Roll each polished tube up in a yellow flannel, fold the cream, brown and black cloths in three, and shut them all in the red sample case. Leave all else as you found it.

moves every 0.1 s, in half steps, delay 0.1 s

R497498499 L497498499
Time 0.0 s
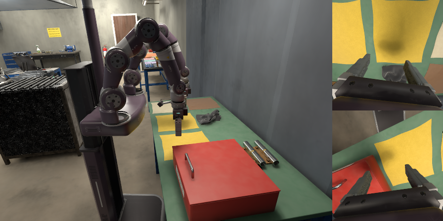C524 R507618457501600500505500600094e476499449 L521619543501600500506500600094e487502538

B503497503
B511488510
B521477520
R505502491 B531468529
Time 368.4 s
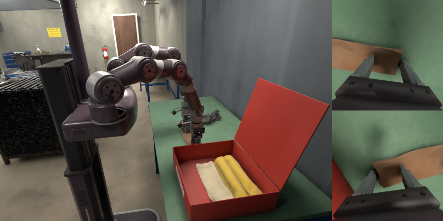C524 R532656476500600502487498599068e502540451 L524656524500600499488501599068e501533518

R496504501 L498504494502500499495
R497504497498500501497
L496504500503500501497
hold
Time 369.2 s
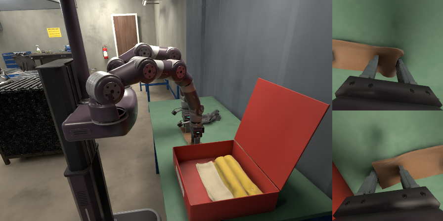C524 R532656477500600502487498599061e502540452 L524656523501600498488502599051e502533517

hold
hold
hold
R497504503498500501495 L497504493503500501495
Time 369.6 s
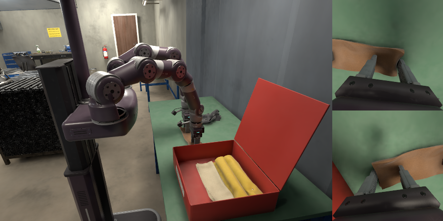C524 R532656477500600502487498599060e502540452 L524656523500600499488501599060e502533517

R495504509 L497504488
R496504506498500501495 L498504490500500500495
R496504501
R497504499498500501496 L497504497501500502496
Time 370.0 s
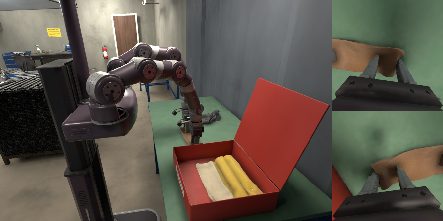C524 R532656479500600502487498599050e502541453 L524656522501600499488502599050e502533516

L497504497503500501500
hold
hold
R495504504499500498495 L497504493500500500495
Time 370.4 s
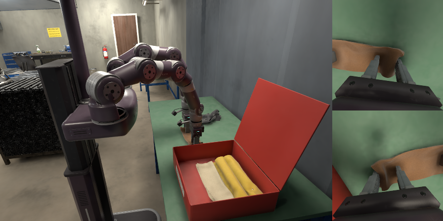C524 R532656479500600502487498599046e501541453 L524656522500600499488501599046e502533515

R495504509 L499504486
R496504506498500501495 L497504488501500502495
R496504501
R497504497498500501496 L497504499502500499497
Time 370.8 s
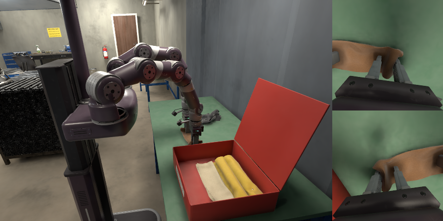C524 R532656480500600502487498599036e501542453 L525655520500600499488501599035e502533514

hold
hold
R495504504500500500495 L497504493501500502495
R495504509 L499504486
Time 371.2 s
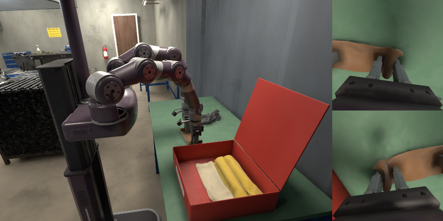C524 R532656481500600502487498599028e501542454 L525655520501600499488501599027e502533514

R496504506498500501495 L497504488501500502495
R496504501
R496504500500500500495 L497504499500500500496
hold
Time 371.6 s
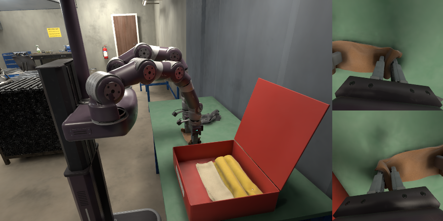C524 R532656482500600502487498599019e500542454 L525655518500600499488501599018e503533513

hold
R496504501498500501491 L498504494500500500492
R497504503 L497504493
R497506503500500500495 L498504494503500501494
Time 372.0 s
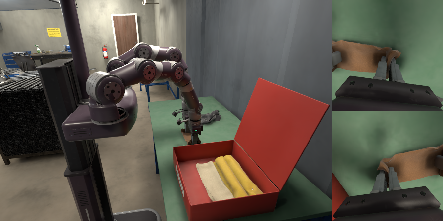C524 R531656482500600501487499599013e500542455 L525655518501600499488501599013e503533513

hold
L497504497500500500500
hold
R497506497498500501495 L497504499500500500495
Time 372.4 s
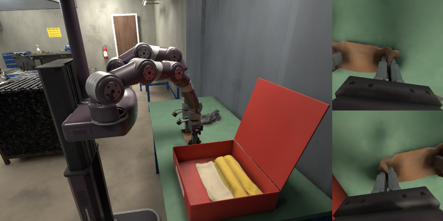C524 R531656483500600502487498599011e500543455 L525655517501600499488501599012e503533512

hold
R497506499
L497504497
R497498497 L497496497
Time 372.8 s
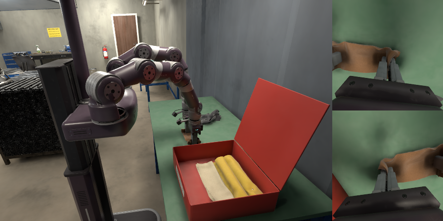C524 R531656483500600501487499599008e500543455 L525655517501600500488500599011e503532512

R497482497 L497482497
R497468499 L497468499
R497458499 L497460499
R497458497 L497458499
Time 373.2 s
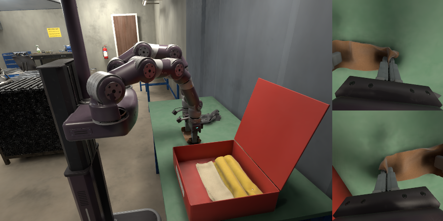C524 R531651483500600501487499599007e500539455 L525651517501600500488501599007e502529512

R497460497 L499460498503500501500
R499468498 L499468498
R499484498
R499496498498500501500
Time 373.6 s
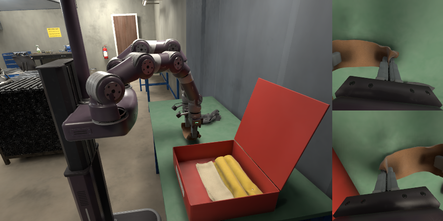C524 R531644483500600501487499599007e499532454 L525644517500600501488499599007e501522511

hold
hold
hold
hold
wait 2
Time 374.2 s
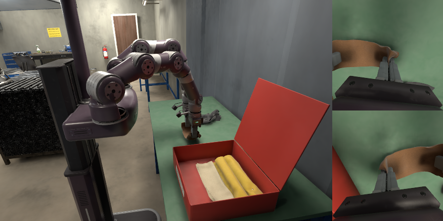C524 R531644483500600500487500599007e499532454 L525644517500600500488500599007e501522511

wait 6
R492472490 L494470491
R486444482 L488444486
R485430478 L486430480
R484432476 L485434478
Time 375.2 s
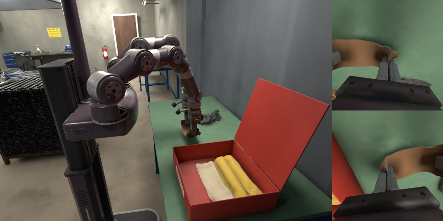C524 R530637481500600500487500599007e498526453 L523637516500600501488500599007e499516510

R484442472 L488442475
R487450467 L488450470
R489454466 L487454467
R488454464 L486456465
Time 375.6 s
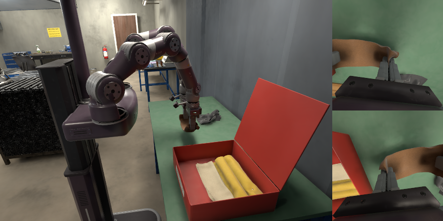C524 R527626475500600501487499599007e496513449 L521626510500600501488499599007e494505506

R485456463 L486456465
R487458467 L487458467
R491472478 L491472478
hold
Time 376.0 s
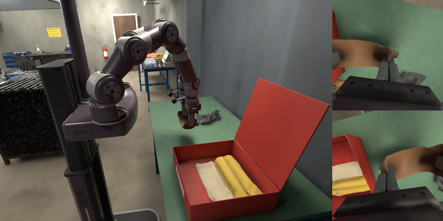C524 R525617469500600501487499599007e493503444 L518617504500600501488499599007e490497501

hold
hold
hold
hold
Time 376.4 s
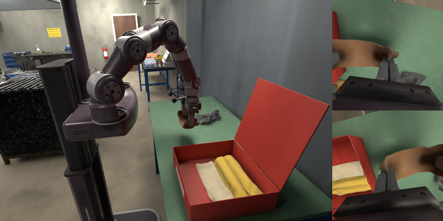C524 R525617468500600500487500599007e493502444 L519617503500600500488500599007e489496500

hold
L497496499
L497498499
L497498499
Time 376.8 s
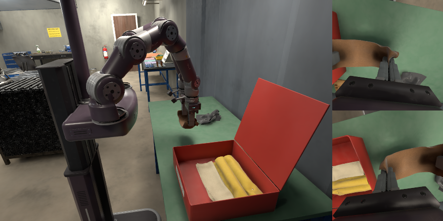C524 R525617468500600500487500599007e493502444 L518616503500600500488500599007e489496500

hold
R497498499
R494494481 L494494481
R493488449 L493488449
R489484425 L489484425
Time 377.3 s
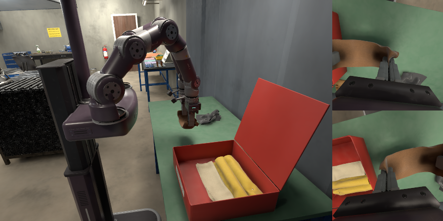C524 R524616466500600500487500599007e493502443 L518616501500600500488500599007e489496499

R487482415e506464457 L490482416e493494471
R487482415 L490482416
R489482418 L491482418
R491486418 L491488418
